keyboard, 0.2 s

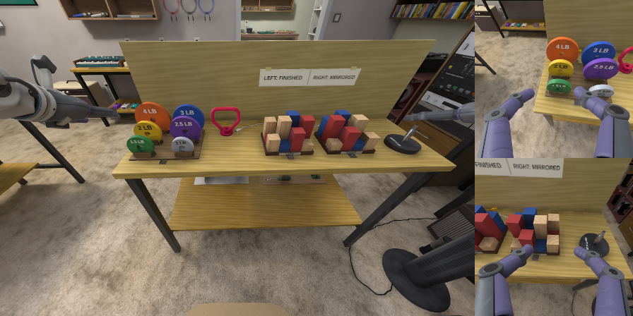R 518 217 414, -2 55 84, 100 0 3, 61, tips 0 -39 146, 0 38 147. L -353 201 381, -14 59 79, 98 0 18, 60, tips 0 39 146, 0 -37 147. Base. Head 0 41. Camera 422, 0 66 75, 100 0 0

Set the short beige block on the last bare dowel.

esc
